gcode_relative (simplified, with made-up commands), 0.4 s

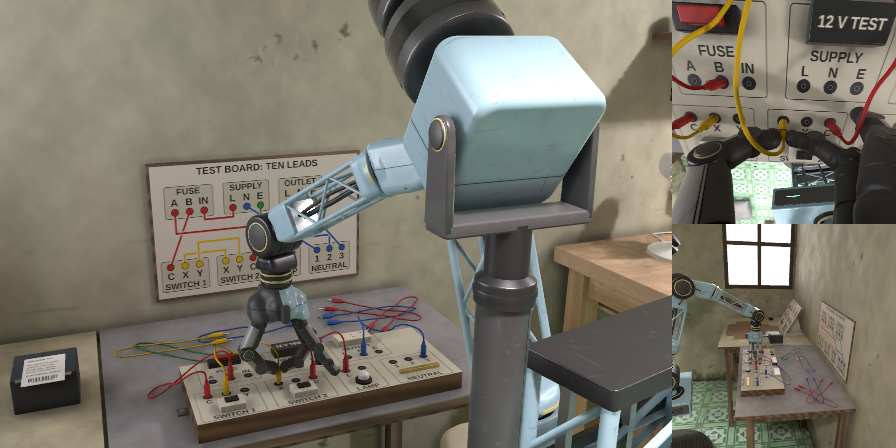R 579 123 892, -4 1 -100, -20 -98 0, 4, tips 0 -16 158, 30 95 176, 0 12 161, -30 103 173. Camera -469 645 1519, 82 -51 -27, -53 -85 0

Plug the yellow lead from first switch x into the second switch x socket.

G91 G1 X0.2 Y0.1 Z-3.8 A0.0 B0.0 C0.0 S0.0
